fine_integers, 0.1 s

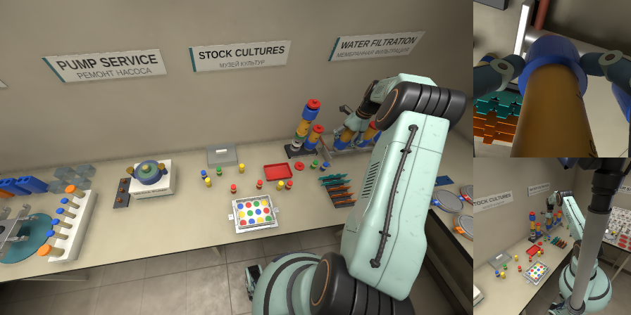R 516 -391 142, 1 0 -100, -21 -98 0, 54, tips 0 -34 146, 31 17 146, -31 18 146. Base. Head -9 54. Camera 42 199 769, 57 -9 -81, -15 -99 0
51646,-39081,14155,31222,-3372,118,5394,0,-3428,14612,3112,1666,14613,-3055,1776,14599,0,0,0,-1500,9501

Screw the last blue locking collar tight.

51527,-39168,14169,29421,-11197,123,3951,0,-2300,14273,1569,1093,14114,-1710,851,14175,-3,-11,-2,-1493,9500
